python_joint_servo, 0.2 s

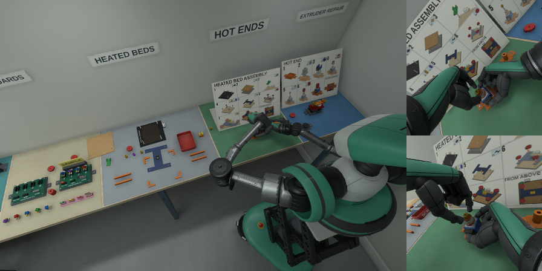R joints 21 16 -39 101 33 -38 58, 495 99 33, 0 86 -52, 100 0 1, 21, tips 15 22 124, 16 71 125, 6 45 63, -10 43 56, -22 42 51. L joints 70 50 -74 115 48 -68 48, 502 104 83, 1 0 -100, -95 32 -1, 9, tips 15 -29 124, 15 -64 126, 6 -44 74, -10 -41 66, -21 -39 60. Torso joints 275. Base. Camera -86 590 1061, 54 -15 -83, -31 -95 -3
right.servo_j([0.374, 0.272, -0.678, 1.755, 0.583, -0.659, 1.015])
right.gripper.move(0.021)
right.move_thumb(0.015, 0.022, 0.124)
right.move_index(0.016, 0.071, 0.125)
right.move_middle(0.006, 0.045, 0.063)
right.move_ring(-0.010, 0.043, 0.056)
right.move_little(-0.022, 0.042, 0.051)
left.servo_j([1.230, 0.880, -1.283, 2.014, 0.830, -1.179, 0.844])
left.gripper.move(0.009)
left.move_thumb(0.015, -0.029, 0.124)
left.move_index(0.015, -0.064, 0.126)
left.move_middle(0.006, -0.044, 0.074)
left.move_ring(-0.010, -0.041, 0.066)
left.move_little(-0.021, -0.039, 0.060)
torso.move(0.275)
base.move(0.000, 0.000, 0.000)

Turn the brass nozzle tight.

right.servo_j([0.373, 0.273, -0.680, 1.748, 0.582, -0.657, 1.011])
right.gripper.move(0.006)
right.move_thumb(0.014, 0.055, 0.113)
right.move_index(0.021, 0.036, 0.110)
right.move_middle(0.006, 0.045, 0.062)
right.move_little(-0.021, 0.042, 0.052)
left.servo_j([1.232, 0.876, -1.284, 2.009, 0.833, -1.181, 0.839])
left.gripper.move(0.003)
left.move_thumb(0.015, -0.034, 0.124)
left.move_index(0.016, -0.057, 0.126)
left.move_middle(0.006, -0.043, 0.074)
left.move_ring(-0.010, -0.040, 0.066)
left.move_little(-0.021, -0.039, 0.059)
